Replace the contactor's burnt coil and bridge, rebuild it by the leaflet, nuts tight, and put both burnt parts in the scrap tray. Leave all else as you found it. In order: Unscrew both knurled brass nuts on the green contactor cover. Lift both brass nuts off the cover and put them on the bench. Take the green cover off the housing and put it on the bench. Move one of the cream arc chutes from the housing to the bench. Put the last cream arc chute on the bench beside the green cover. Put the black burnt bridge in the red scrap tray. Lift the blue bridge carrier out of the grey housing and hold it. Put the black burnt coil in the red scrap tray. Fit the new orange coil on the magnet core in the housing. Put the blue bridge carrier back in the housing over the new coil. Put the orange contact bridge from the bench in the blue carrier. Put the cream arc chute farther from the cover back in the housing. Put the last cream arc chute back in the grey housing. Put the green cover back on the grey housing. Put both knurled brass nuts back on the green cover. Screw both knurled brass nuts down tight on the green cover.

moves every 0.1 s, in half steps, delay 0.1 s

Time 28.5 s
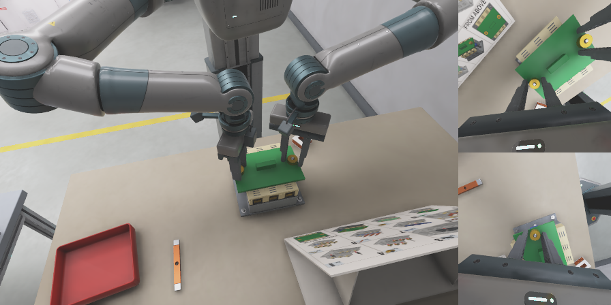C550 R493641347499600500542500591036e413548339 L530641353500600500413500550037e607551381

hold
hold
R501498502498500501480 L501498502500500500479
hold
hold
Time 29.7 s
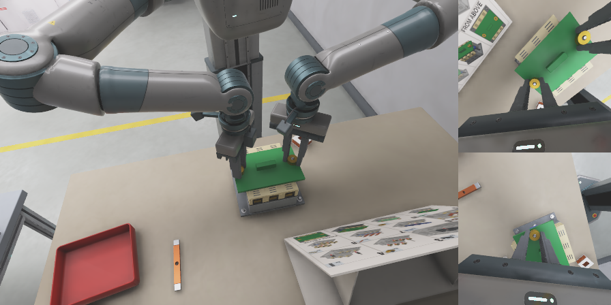C550 R493641347499600500529500596027e413547339 L530641353500600500407500537026e607551381

R501498502500366500500 L501498502500366500500e504510503
R501498502500366500500 L501498502500366500500
R501498502501366502500 L501498502500366500500
R500498500501366502500 L501498502500366500500
R500498500501366502500e510484497 L501498502500366500500
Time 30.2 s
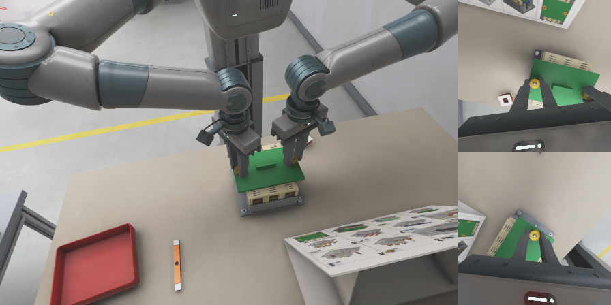C550 R493641347500600499433500575027e414543338 L530641353500600500420500440026e608554381

R502498499501366502500 L501498502500366500500
R502498499501366502500e513476495 L501498502500364500500
R502498499501366502500 L501498502500364500500
R502498499500366500500 L501498502500366500500e498512501
R502498499498364501500 L501498502500366500500
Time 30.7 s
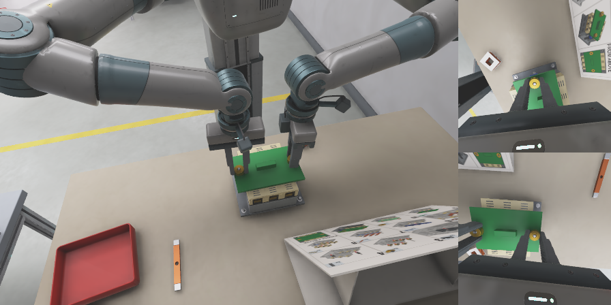C550 R493640347500600501402500481027e416539338 L530641353500600500511500401026e609558382

R504498498498364501500e516482496 L501498502500366500500
R504498500500366500500 L501498502500366500500
R504498500500366500500 L501498502500366500500
R504498500500374500500e514480497 L501498502500372500500
R504498500500410500500 L501498502500410500500
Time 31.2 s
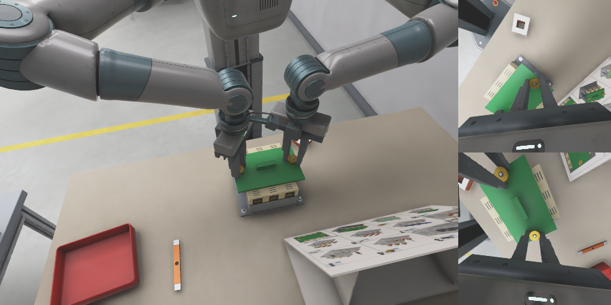C550 R492640347499600500466500406027e418536338 L530641353500600500591500458026e609562383

hold
hold
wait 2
R501498502500500500500
hold
hold
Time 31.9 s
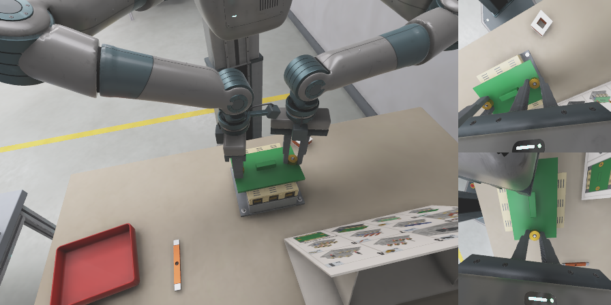C550 R492640347499600500495500400027e419534337 L530641353500600500599500486026e609564383

hold
R501498502500500500510 L501498502500500500510
hold
hold
R502498504 L502498504
R502498504500504500500 L502498504500504500500
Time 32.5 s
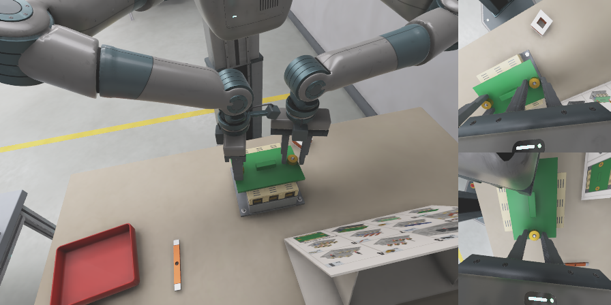C550 R492640347499600500495500400037e419534337 L530641353500600500599500486036e609564383

R504498503499538498500 L502498504500538500500
R504498503499582498500 L502498504500582500500
R504498503499616498500e496514500 L501498502500614500500
R502498504500630500500 L501498502500628500500
R502498504500634500500 L501498502500632500500
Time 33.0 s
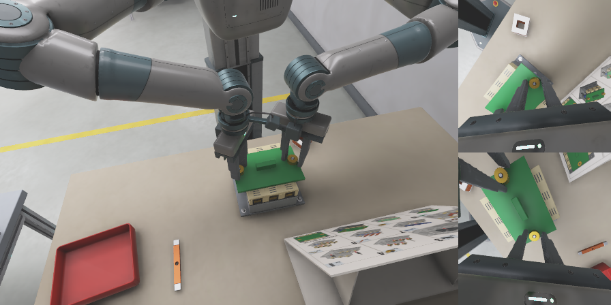C550 R493640347500600500447500415037e417535338 L530640353500600500580500440036e609562383

R502498504498634501500 L502498504501634502500
R501498502498634501500e496516500 L502498504501634502500
R502498504500634500500 L502498504500634500500
R501498502499634498500 L502498504500634500500
R501498502499634498500e490522503 L499496503500634500500
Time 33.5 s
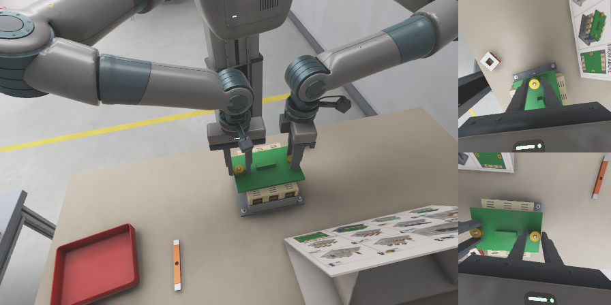C550 R493640347499600500400499501037e416539338 L530641353500600500490500400036e609558382

R499498503498634501500 L499498503500634500500
R502498504498634501500e497514499 L501498502500634500500
R502498504500634500500 L502498504500636500500
R502498504499634498500 L501498502500636500500
R501498502497634499500e496518502 L501498502500634500500
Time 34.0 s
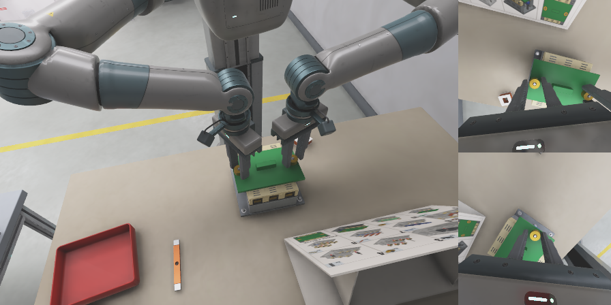C550 R493640347499600500450500587037e414543338 L530640353500600500409500458036e608554381

R499498503498634501500 L501498502500634500500
R502498504500634500500 L502498504500634500500
R502500504500632500500e496520502 L502498504500632500500
R501498502497598499500 L502498504500596500500
R501498502497552499500 L501498502500552500500
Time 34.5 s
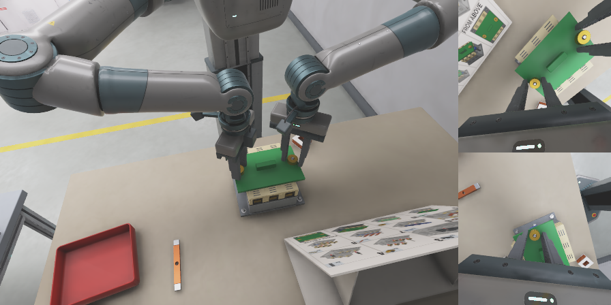C550 R493640347499600500547500588037e413548339 L530640353500600500416500555036e608551381

hold
R502498504500504500480 L501498502500504500480
hold
hold
hold
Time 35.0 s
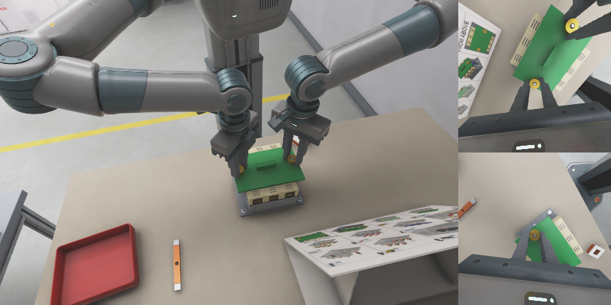C550 R493640347500600500559500581026e412548339 L530641353500600500425500566026e607551381

R501498502500496500500 L502498504500496500500
R501498502500462500500 L502498504500462500500
R501498502501418502500 L501498502500418500500e500502500
R501498502501384502500e509482495 L502498504500386500500
R501498502501370502500 L502498504500372500500
R501498502501366502500 L502498504500366500500
